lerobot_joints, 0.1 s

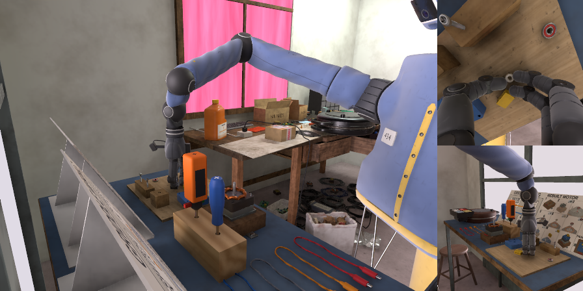R joints 118 36 -123 104 -70 17 -109, 772 -233 18, 1 0 -100, -10 -99 0, 6, tips 0 -17 158, 15 14 160, -15 9 159. Torso joints 519. Base. Camera 686 665 401, -6 -96 -26, -100 7 0
{"j1.pos": 117.7, "j2.pos": 36.4, "j3.pos": -122.5, "j4.pos": 104.4, "j5.pos": -69.9, "j6.pos": 16.5, "j7.pos": -109.4, "grip.pos": 4, "thumb_x.pos": 0.0, "thumb_y.pos": -17.2, "thumb_z.pos": 158.0, "index_x.pos": 15.2, "index_y.pos": 13.8, "index_z.pos": 160.1, "middle_x.pos": -15.2, "middle_y.pos": 8.9, "middle_z.pos": 159.2, "t1.pos": 518.5, "forward.pos": 0.0, "left.pos": 0.0, "turn_left.pos": 0.0}

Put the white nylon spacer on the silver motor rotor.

{"j1.pos": 119.8, "j2.pos": 36.3, "j3.pos": -122.4, "j4.pos": 104.3, "j5.pos": -70.9, "j6.pos": 18.6, "j7.pos": -109.7, "grip.pos": 2, "thumb_x.pos": 0.0, "thumb_y.pos": -15.6, "thumb_z.pos": 157.2, "index_x.pos": 15.2, "index_y.pos": 10.9, "index_z.pos": 158.9, "middle_x.pos": -15.2, "middle_y.pos": 8.8, "middle_z.pos": 159.2, "t1.pos": 520.1, "forward.pos": 0.0, "left.pos": 0.0, "turn_left.pos": 0.0}
